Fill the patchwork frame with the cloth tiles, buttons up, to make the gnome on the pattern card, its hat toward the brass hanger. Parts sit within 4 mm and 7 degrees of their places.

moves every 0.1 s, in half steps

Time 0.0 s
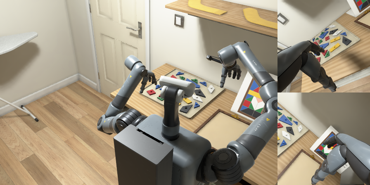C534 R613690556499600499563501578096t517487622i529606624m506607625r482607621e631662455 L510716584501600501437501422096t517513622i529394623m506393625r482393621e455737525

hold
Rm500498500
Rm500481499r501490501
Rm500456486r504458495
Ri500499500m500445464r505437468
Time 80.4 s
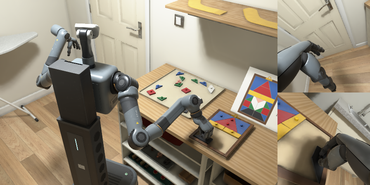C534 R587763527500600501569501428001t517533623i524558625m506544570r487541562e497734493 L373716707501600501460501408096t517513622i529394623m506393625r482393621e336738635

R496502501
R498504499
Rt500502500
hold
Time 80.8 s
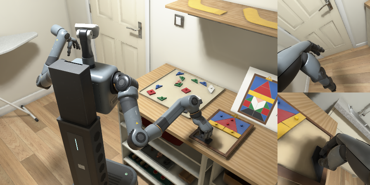C534 R587763527500600501569500428001t517534623i525559625m506544570r487541562e497734493 L373716707501600501460501408096t517513622i529394623m506393625r482393621e336738635

hold
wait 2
R498500499500498500500
R498500499500496500500
R498502499
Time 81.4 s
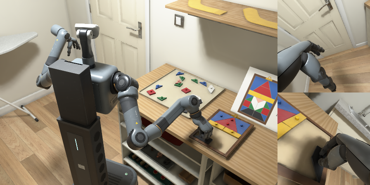C534 R587763527500600501570500429001t517534624i525559625m506544570r487541562e496734493 L373716707501600501460501408096t517513622i529394623m506393625r482393621e336738635

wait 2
Ri500497499
Rt500501500i500499500
R500500500t500499500i500501500
R500498500t500498500i500501500
Rt500497500i500502500
R500496500t500497500i500502500
R500490500t500494500i501506500m500500501r500500501
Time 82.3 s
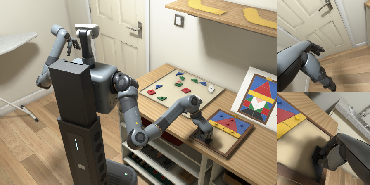C534 R587763527500600501570500429005t517531624i525561625m506544570r487541562e496734493 L373716707501600501460501408096t517513622i529394623m506393625r482393621e336738635

R500482500t500494500i501506500m500500503r500499503
R503472505500496500500m500500504r500499504e511490497
R505468514500490500500e516486496
R512476534500474500500m500500502e518486496
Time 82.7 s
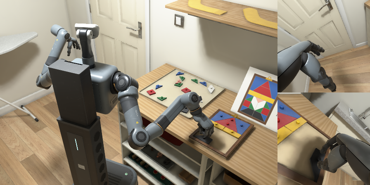C534 R587757528500600501573500431013t517525624i525567625m506544573r487540566e498733492 L373716707501600501460501408096t517513622i529394623m506393625r482393621e336738635

R520488557500456500500r500500501e521488499
R523496578500442500500m500500501e523486498
R520500590500432500500e523484498
R513500592500428500500e521484497
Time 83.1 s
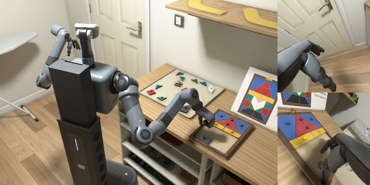C534 R592756544499600500594501466014t517525624i525567625m506544574r487540567e503729492 L373716707501600501460501408096t517513622i529394623m506393625r482393621e336738635

R507498593502426499500e521484499
R499500591502426499500e521486499
R491500589502426499500e521484499
R483500589502426499500
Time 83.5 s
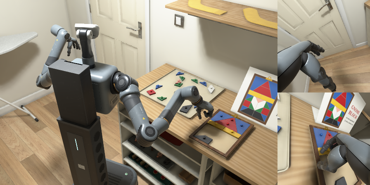C534 R592756564500600500598500521014t517525624i525567625m506544575r487540567e509726492 L373716707501600501460501408096t517513622i529394623m506393625r482393621e336738635

R477498587502426499500
R469500585502426501500
R462500583502426501500
R452502580502426501500
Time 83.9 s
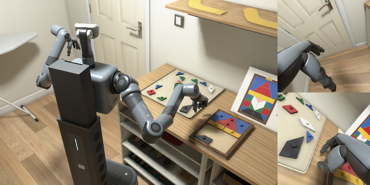C534 R585756582500600500572500569014t517525624i525567625m506544575r487540567e516722494 L373716707501600501460501408096t517513622i529394623m506393625r482393621e336738635

R447506577502428501500
R449512567502436501500
R455518554500448500500
R468520535500466500500e522490512
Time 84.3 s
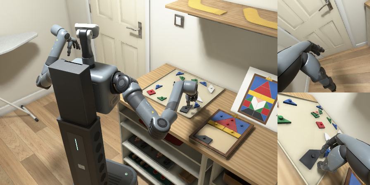C534 R574759597501600499532500595014t517525624i525567625m506544575r487540567e523719497 L373716707501600501460501408096t517513622i529394623m506393625r482393621e336738635

R483516518502482501500
R492508506
hold
hold
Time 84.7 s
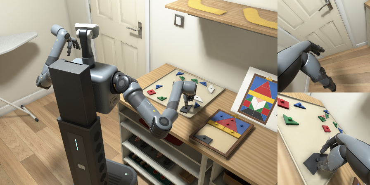C534 R572761599501600500524500597014t517525624i525567625m506544575r487540567e525718498 L373716707501600501460501408096t517513622i529394623m506393625r482393621e336738635

hold
R502512501t500505500i499494500
R502524501
R502524501t500505500i499494500
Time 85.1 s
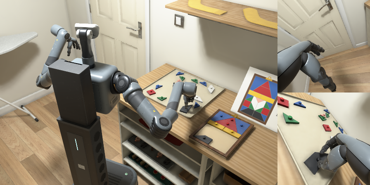C534 R572763600500600500525500597010t517527624i525565625m506544575r487540567e524719498 L373716707501600501460501408096t517513622i529394623m506393625r482393621e336738635

R500518500t500505500i499494500
Rt500504500i500494500
Rt500505500i499493500
R500502500t500501499i500497499
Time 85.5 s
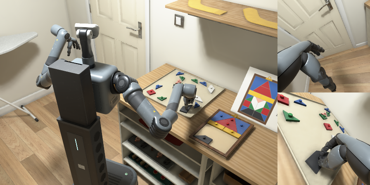C534 R572765600500600500525500597002t517532624i524558626m506544575r487540567e524719498 L373716707501600501460501408096t517513622i529394623m506393625r482393621e336738635

R500502500t501504499i500495498m500500499r500500499
Rm500500497r500500497
R500498500t501506499i500494498
R500484500m500500497r500500497
